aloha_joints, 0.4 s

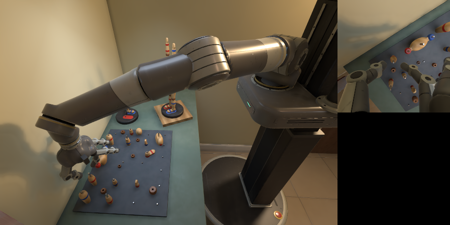R joints -40 76 -46 53 23 71 112, 778 232 126, 13 -11 -99, -60 -80 1, 36, tips 0 -31 176, 30 124 157, 0 29 178, -30 124 157. Torso joints 822. Base. Camera 432 596 692, 4 -77 -63, -100 -2 -4
[-0.700, 1.321, -0.810, 0.927, 0.396, 1.233, 1.954, 0.24, 0.000, -0.031, 0.176, 0.030, 0.124, 0.157, 0.000, 0.029, 0.178, -0.030, 0.124, 0.157, 0.822, 0.000, 0.000, 0.000]

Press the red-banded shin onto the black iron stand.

[-0.700, 1.324, -0.805, 0.936, 0.406, 1.210, 1.953, 0.24, 0.000, -0.032, 0.176, 0.030, 0.124, 0.157, 0.000, 0.029, 0.178, -0.030, 0.124, 0.157, 0.822, 0.000, 0.000, 0.000]
